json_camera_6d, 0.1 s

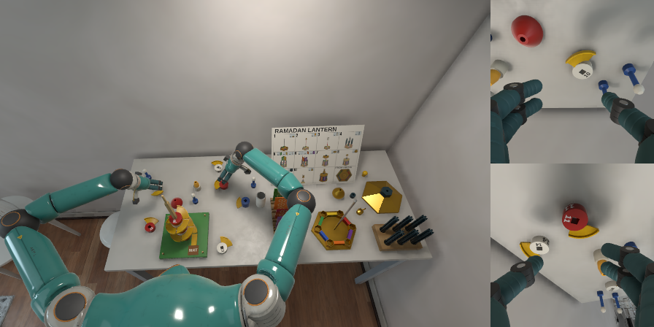R -92 43 1182, -38 40 83, -36 77 -53, 64, tips 0 -41 145, 12 39 146, -12 40 147. L -419 97 1113, 4 18 98, -100 -5 5, 65, tips 0 41 145, 12 -40 146, -12 -41 147. Base. Camera 1112, -1 -57 -82
{"right": {"position": [-0.092, 0.043, 1.182], "rotation": [0.849, 0.506, 0.151, -0.362, 0.766, -0.531], "gripper": 0.064, "thumb": [0.000, -0.041, 0.145], "index": [0.012, 0.039, 0.146], "middle": [-0.012, 0.040, 0.147]}, "left": {"position": [-0.419, 0.097, 1.113], "rotation": [-0.055, 0.982, -0.178, -0.998, -0.047, 0.052], "gripper": 0.065, "thumb": [0.000, 0.041, 0.145], "index": [0.012, -0.040, 0.146], "middle": [-0.012, -0.041, 0.147]}, "base": [0.000, 0.000, 0.000]}

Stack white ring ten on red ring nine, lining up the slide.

{"right": {"position": [-0.094, 0.054, 1.198], "rotation": [0.909, 0.280, 0.308, -0.060, 0.821, -0.568], "gripper": 0.064, "thumb": [0.000, -0.041, 0.145], "index": [0.012, 0.040, 0.146], "middle": [-0.012, 0.040, 0.147]}, "left": {"position": [-0.432, 0.084, 1.173], "rotation": [0.144, 0.975, -0.169, -0.988, 0.132, -0.080], "gripper": 0.066, "thumb": [0.000, 0.041, 0.145], "index": [0.012, -0.041, 0.146], "middle": [-0.012, -0.042, 0.146]}, "base": [0.000, 0.000, 0.000]}
